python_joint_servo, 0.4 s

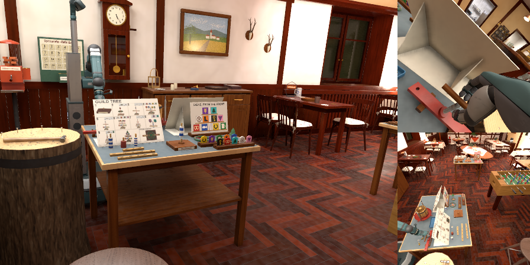R joints 95 62 71 10 0, 14 -713 908, 0 1 -100, -8 -100 -1, 32, tips 15 23 124, 21 70 125, 4 71 125. Torso joints 724. Base. Camera -317 -2691 1311, 46 85 -25, 88 -46 5
arm.servo_j([1.656, 1.087, 1.237, 0.177, -0.006])
arm.gripper.move(0.032)
arm.move_thumb(0.015, 0.023, 0.124)
arm.move_index(0.021, 0.070, 0.125)
arm.move_middle(0.004, 0.071, 0.125)
torso.move(0.724)
base.move(0.000, 0.000, 0.000)

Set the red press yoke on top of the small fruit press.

arm.servo_j([1.657, 1.089, 1.238, 0.172, -0.006])
arm.gripper.move(0.025)
arm.move_thumb(0.015, 0.027, 0.124)
arm.move_index(0.021, 0.066, 0.125)
arm.move_middle(0.004, 0.067, 0.125)
